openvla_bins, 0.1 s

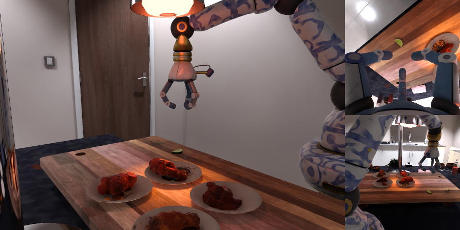R 33 -22 867, 1 99 17, -42 16 -89, 44, tips 0 -32 135, 25 14 133, -25 14 133. Camera 377, 0 -98 -18

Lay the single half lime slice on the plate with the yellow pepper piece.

128 134 129 128 142 130 49 128 125 129 128 128 128 128 128 128
